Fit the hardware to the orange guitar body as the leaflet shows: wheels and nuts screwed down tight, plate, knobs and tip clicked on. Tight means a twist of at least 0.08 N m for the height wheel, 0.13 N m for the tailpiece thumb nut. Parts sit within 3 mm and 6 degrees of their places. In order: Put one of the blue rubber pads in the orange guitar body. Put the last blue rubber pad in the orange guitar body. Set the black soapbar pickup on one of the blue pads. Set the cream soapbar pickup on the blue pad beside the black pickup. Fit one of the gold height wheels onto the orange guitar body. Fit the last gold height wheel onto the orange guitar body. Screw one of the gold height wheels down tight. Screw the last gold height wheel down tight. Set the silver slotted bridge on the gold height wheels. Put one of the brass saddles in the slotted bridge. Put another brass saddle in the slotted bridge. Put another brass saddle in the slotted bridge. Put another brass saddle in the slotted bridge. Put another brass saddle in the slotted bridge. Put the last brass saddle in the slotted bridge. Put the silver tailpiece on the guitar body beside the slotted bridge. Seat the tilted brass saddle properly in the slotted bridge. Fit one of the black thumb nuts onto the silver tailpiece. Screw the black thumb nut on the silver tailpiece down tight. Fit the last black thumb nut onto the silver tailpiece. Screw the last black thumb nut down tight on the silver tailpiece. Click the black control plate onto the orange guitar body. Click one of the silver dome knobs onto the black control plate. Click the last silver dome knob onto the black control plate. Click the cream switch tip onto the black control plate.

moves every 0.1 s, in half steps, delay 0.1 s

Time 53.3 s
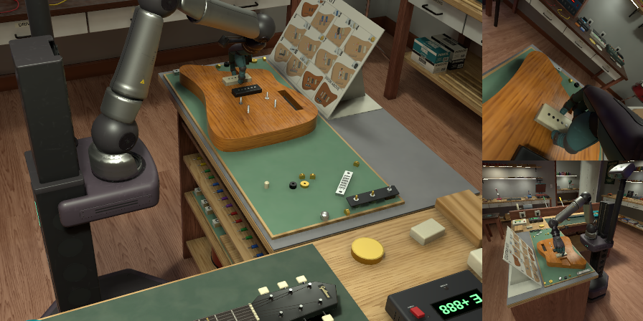C535 R500724676498600502459498591019t515523624i515571625m506545563r490543556l478542551e453635603

Rt500494500i500506500m500499505r500500503l501498502
Ri500504500m500498507r500499503l501497503
Ri500501500m500498507r500498507l500499504
R500496496m500500506r500499504l500499503
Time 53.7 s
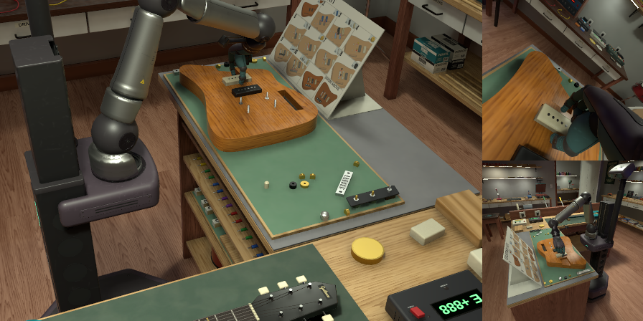C535 R500724676498600502459498591027t514518624i515577625m506543568r490542558l479539553e453635603

R500486496m500501504
R500474496m500501503r500500502l500500502
R498460498l501500502
R498452498r500500502
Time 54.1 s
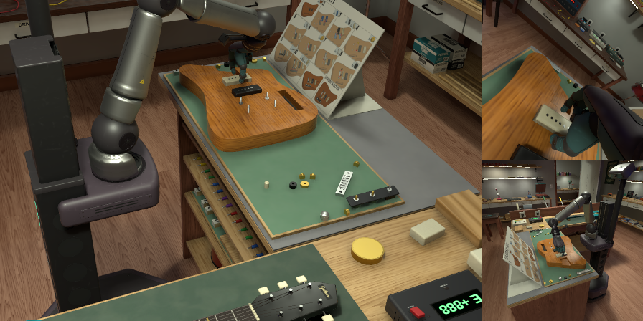C535 R500722676498600502459498591028t515517624i515576625m506543574r490541563l478539557e452634603

R498460498r500500502l501500502
Rr500500502
Rl500500502
Rl500500501
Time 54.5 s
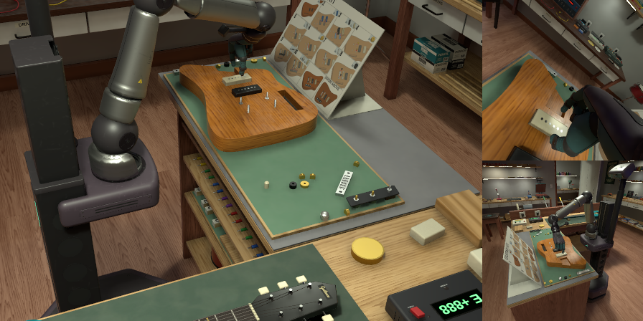C535 R500716676498600502459498591028t515517624i515576625m506543574r490541565l479539559e451633602

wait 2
Rt500499501i500502501
Rt500493501i500509501
Rt500483501i500519500
Rt500476499i500524498
Rt501479498i501519497
